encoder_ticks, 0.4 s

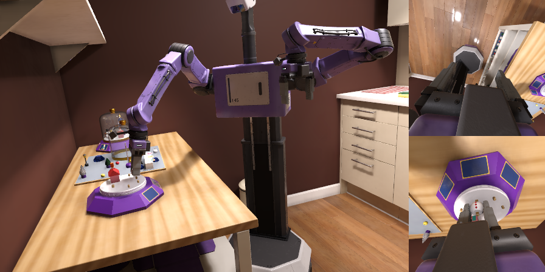R joints 126 -7 -12 80 19 -44 -130, 618 -304 95, 16 -16 -97, 70 71 0, 30. L joints 149 68 57 128 79 119 -120, 361 250 303, 0 0 -100, 71 -71 0, 94. Torso joints 758. Base. Camera 1424 390 459, -87 -42 -24, -41 91 -10
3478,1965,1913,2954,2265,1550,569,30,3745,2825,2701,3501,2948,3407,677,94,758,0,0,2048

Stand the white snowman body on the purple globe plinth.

3471,1969,1916,2953,2259,1559,557,20,3744,2825,2701,3501,2948,3407,677,94,758,0,0,2048
